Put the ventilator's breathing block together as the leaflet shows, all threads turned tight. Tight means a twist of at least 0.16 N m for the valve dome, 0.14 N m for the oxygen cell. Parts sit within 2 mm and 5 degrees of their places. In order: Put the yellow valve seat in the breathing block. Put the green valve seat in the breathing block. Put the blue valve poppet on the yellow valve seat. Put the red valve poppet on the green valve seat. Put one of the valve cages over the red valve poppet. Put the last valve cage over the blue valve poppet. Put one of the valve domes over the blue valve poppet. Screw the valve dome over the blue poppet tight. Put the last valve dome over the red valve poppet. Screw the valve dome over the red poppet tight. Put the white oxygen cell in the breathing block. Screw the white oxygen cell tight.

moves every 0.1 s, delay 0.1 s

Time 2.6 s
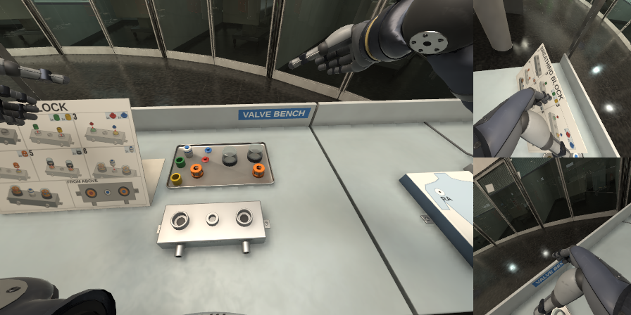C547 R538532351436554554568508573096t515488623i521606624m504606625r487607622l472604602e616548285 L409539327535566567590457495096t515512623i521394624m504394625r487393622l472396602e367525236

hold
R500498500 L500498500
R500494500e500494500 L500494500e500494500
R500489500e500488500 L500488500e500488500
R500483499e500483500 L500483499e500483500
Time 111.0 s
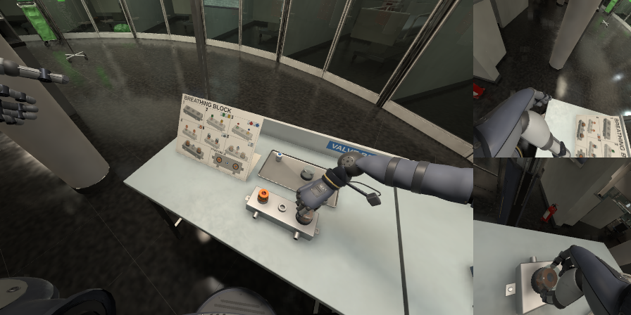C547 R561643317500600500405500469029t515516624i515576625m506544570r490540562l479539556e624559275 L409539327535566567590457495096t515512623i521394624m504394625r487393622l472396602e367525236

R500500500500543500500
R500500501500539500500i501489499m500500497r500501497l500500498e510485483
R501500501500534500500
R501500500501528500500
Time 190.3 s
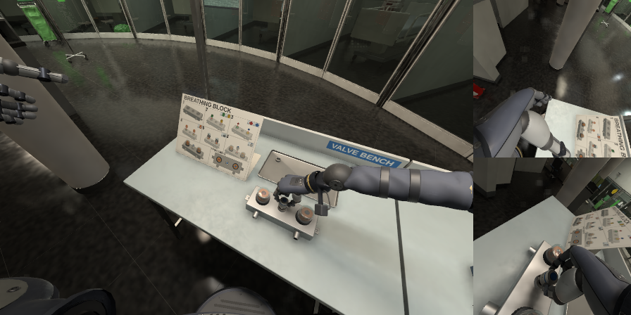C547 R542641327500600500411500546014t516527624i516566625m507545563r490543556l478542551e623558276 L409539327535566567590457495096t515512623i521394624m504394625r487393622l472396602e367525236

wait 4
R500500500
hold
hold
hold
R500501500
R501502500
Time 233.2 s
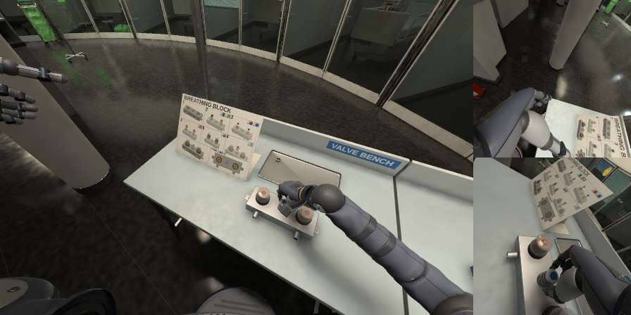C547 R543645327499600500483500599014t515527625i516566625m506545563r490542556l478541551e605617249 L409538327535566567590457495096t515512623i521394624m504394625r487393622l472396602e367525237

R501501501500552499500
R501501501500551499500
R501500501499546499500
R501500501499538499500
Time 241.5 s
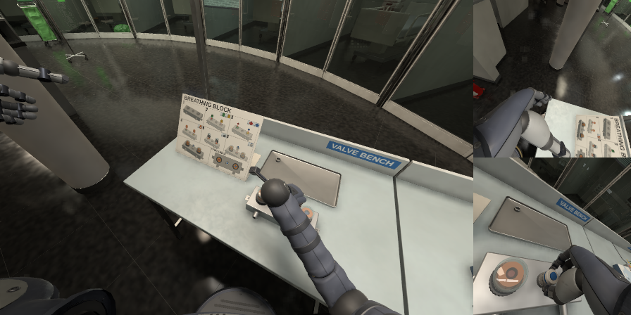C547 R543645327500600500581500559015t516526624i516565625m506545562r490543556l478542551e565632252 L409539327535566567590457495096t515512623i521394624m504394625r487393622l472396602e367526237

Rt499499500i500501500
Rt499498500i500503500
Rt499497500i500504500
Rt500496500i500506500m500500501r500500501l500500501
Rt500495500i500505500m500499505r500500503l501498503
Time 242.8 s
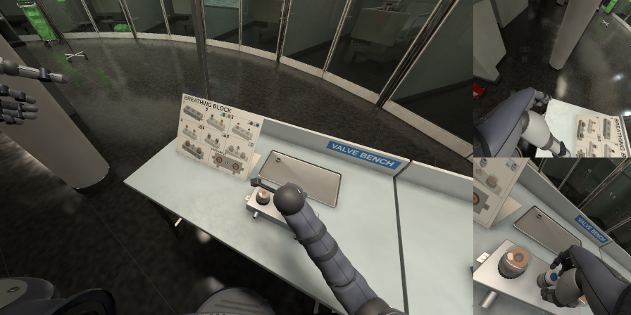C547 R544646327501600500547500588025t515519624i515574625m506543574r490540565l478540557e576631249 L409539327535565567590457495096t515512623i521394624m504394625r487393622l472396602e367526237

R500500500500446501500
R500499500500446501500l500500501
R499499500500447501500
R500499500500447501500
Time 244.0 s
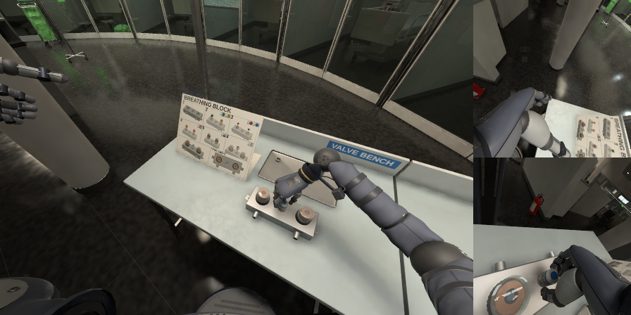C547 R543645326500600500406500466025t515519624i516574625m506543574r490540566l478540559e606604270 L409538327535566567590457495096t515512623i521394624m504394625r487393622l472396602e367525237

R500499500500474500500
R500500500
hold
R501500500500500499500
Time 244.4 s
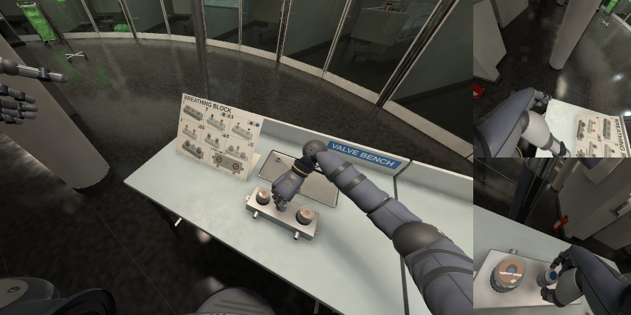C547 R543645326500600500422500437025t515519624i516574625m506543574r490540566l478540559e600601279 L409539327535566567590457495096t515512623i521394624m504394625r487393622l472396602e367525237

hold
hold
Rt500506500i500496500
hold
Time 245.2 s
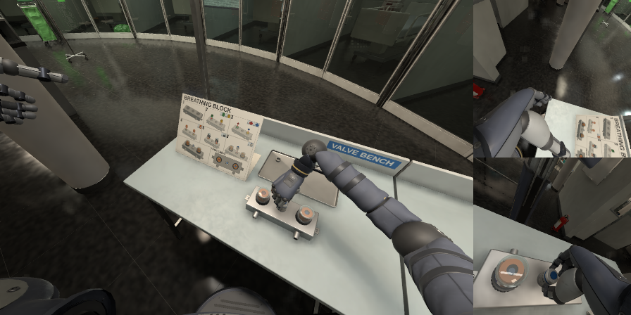C547 R543645326501600500422500437015t515526625i516569625m506543574r490540566l478540559e600601279 L409538327535566567590457495096t515512623i521394624m504394625r487393622l472396602e367525237

Rt500502499i500498499
Rt500511497i501490497m500500499r500500498l501500499
Rt502519494i503482494m500500497r500500497l501500497
Rt502523492i503478493
R500500500500506500500t502522493m500500497r500500497
R500500499500525500500m500500497r500500497l501501498
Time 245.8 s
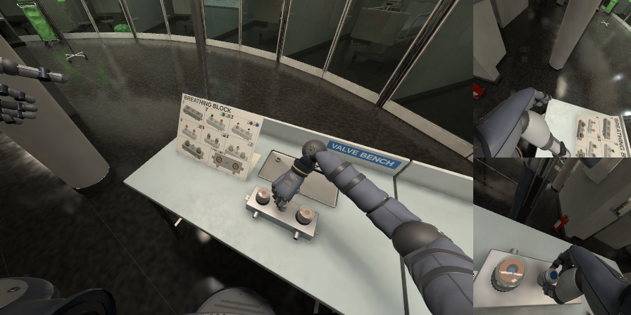C547 R543645326501600500422500438012t516528624i515567625m506543571r490540563l479540556e600601279 L409538327535566567590457495096t515512623i521394624m504394625r487393622l472396602e367525237

R500500500500543500500m500500497l501501498
R500500500500550500500m500500497r500500497l500501498
R500500500501550500500
R500500500501550500500m500500497r500501497l500500498
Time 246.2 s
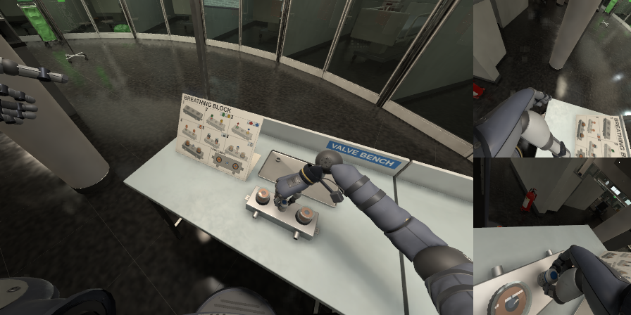C547 R543645327501600499400501496012t515528624i515567625m507543568r490540560l479541554e607605268 L409538327535566567590457495096t515512623i521394624m504394625r487393622l472396602e367525237

R500500501500551500500
R500500501500551500500m500500497r500501498l500501498e502514470
R500500501501551500500
R500500501501551500500
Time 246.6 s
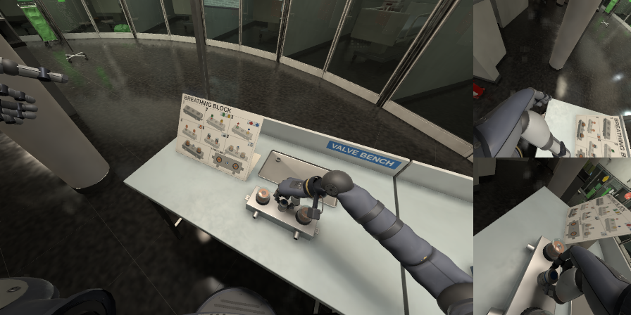C547 R543645326501600499425501566012t515528624i515566625m507543564r490541557l478541552e612609253 L409538327535565567590457495096t515512623i521394624m504394625r487393622l472396602e367525237

R500500501501551500500m500501499r500501499l500500499
R500500501500551500500
R501500502500551499500
R502500502500551499500
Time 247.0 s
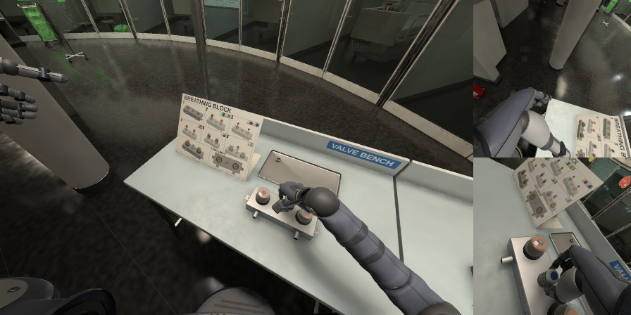C547 R543645327499600500500500600012t511527624i516565625m507544563r490542556l478541551e596624247 L409538327535566567590457495096t515512623i521394624m504394625r487393622l472396602e367525237

R502500501500545499500t508523493i502481494m500501499r499501499
R502500500500527499500
Rt513523493
hold
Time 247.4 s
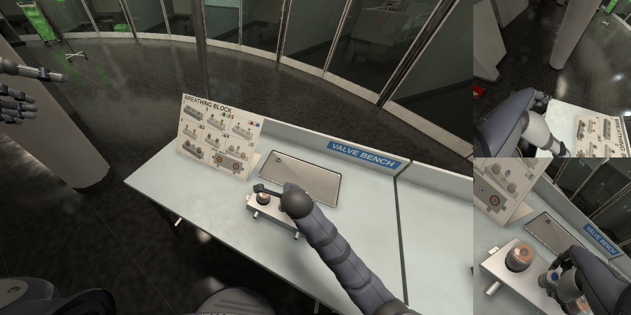C547 R543645326499600501541500591012t506528623i517565625m507545562r490543556l478542551e584629248 L409539327535566567590457495096t515512623i521394624m504394625r487393622l472396602e368525236

Rt516523493
R501500499500500500500
Rt517524493i501483494
hold
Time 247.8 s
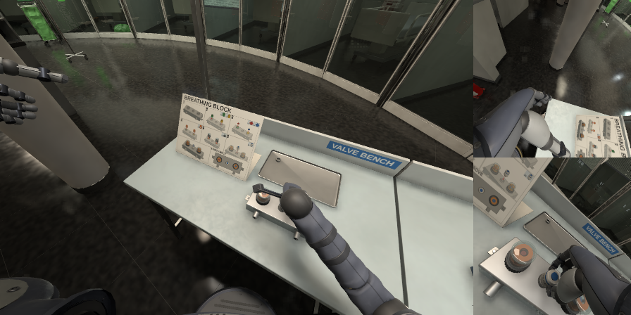C547 R543645327499600501540499591012t507528624i517565625m507545562r489543556l478542551e583629248 L409539327535566567590457495096t515512623i521394624m504394625r487393622l472396602e367525237

Rt518524492
R500500500500500500500
Rt519524492
hold
hold
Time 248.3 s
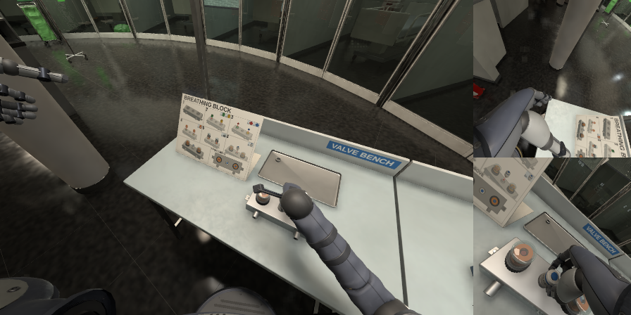C547 R543645327499600501540499592012t508528624i517565625m507545562r489543556l478542551e583629248 L409538327535566567590457495096t515512623i521394624m504394625r487393622l472396602e367525237

Rt514521494i500485495
R501500500t507509498i500494498
R503500500499502499500t500499500i500501500
Rt500498500i500502500
R500499500499501499500t499497500i500503500
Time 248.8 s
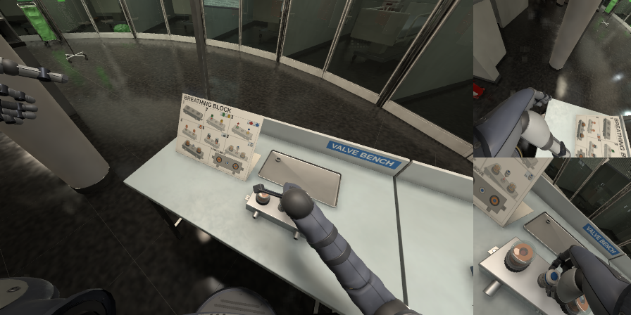C547 R543645327499600500540500592014t509527624i517566625m507545562r489543556l478542551e584629248 L409539327535565567590457495096t515512623i521394624m504394625r487393622l472396602e367525237

R500500500t499497500i500504500
Rt503489500i500511500m500499504r500499504l500499503
R500500500t505484501i499516501m500498507
Rt506487500i499512500m500499508r500498507l501498506
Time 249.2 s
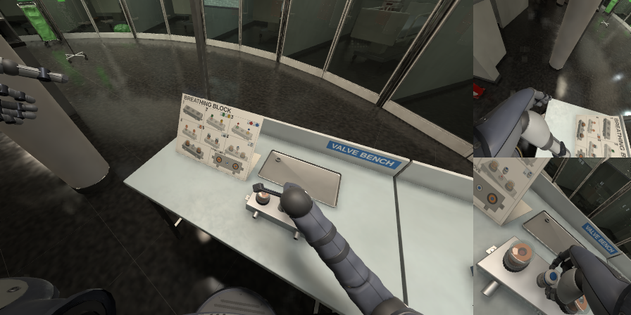C547 R543645327500600500541500591021t508522624i517571625m507545563r490543556l478541551e583629249 L409539327535566567590457495096t515512623i521394624m504394625r487393622l472396602e367525237

Rt504493500i499507500m500499507l501500504
Ri499502500m500500505r500500504
Rt501499500r500500502l500500502
Rt501500500m500500502r500500502
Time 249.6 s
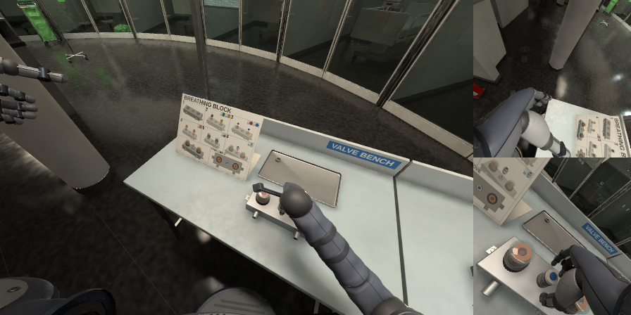C547 R543645327500600500541500591040t514509624i515584626m507543573r490541564l478540557e583629249 L409539327535566567590457495096t515512623i521394624m504394625r487393622l472396602e367525237

hold
Rr500500502l501500501
R500499500
R500498500l501500501
R500491500l500499501
R500482499501500501500
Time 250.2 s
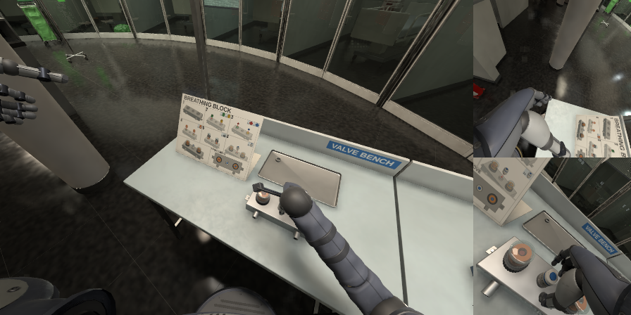C547 R543645327500600500541500591039t515509624i515584626m507543574r490541566l479540559e583629249 L409538327535566567590457495096t515512623i521394624m504394625r487393622l472396602e367525237

R501473497503500505500
R503466494504500509500
R504461490505500512500
R504459487506500514500
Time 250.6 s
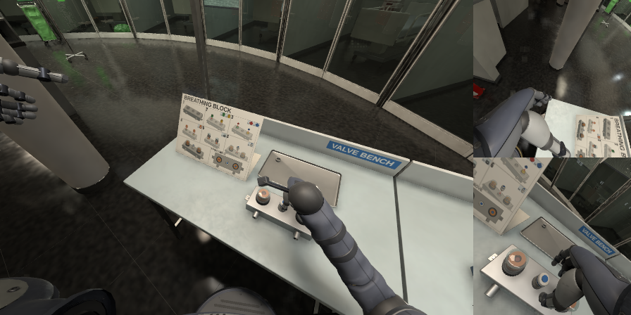C547 R544632325491599504541500591039t515509624i515584626m507543574r490541566l478539560e583628250 L409539327535566567590457495096t515512623i521394624m504394625r487393622l472396602e367525237

R504462487506500514500e503500496
R503467489506500513500e502500497
R502474492504500509500e500500502
R501481495501500505500e498498508
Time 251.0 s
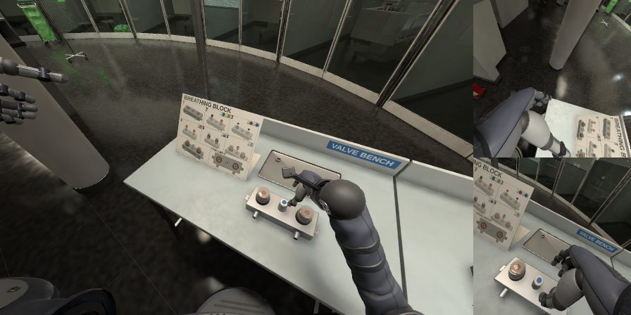C547 R544616320471595513541499591039t515509624i515584626m507543574r490541566l478539560e584629249 L409538327535565567590457495096t515512623i521394624m504394625r487393622l472396602e367525237

R500489498
R500496499500500500500
hold
hold
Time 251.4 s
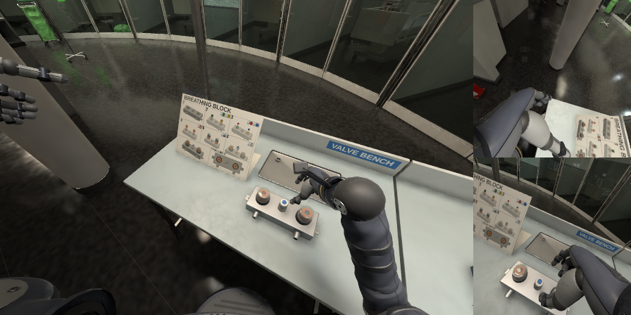C547 R544612319469594514541500591039t515509624i515584626m507543574r490541566l478539560e584628251 L409539327535566567590457495096t515512623i521394624m504394625r487393622l472396602e367525237

hold
hold
hold
hold
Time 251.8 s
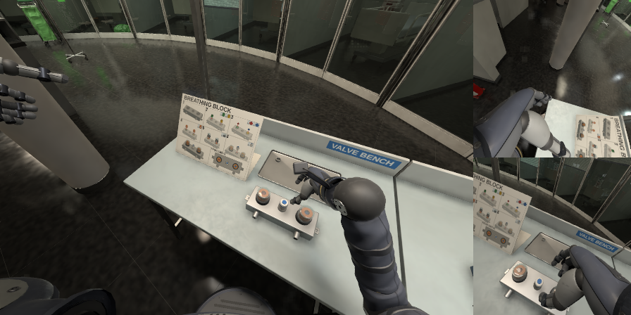C547 R544612319469594514541500591039t515509624i515584626m507543574r490541566l478539560e584628251 L409539327535566567590457495096t515512623i521394624m504394625r487393622l472396602e367525237

hold
hold
hold
hold
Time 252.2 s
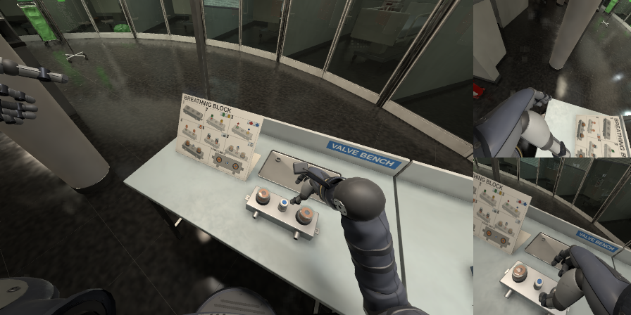C547 R544612319469594514541500591039t515509624i515584626m507543574r490541566l478539560e584628251 L409539327535566567590457495096t515512623i521394624m504394625r487393622l472396602e367525237

done
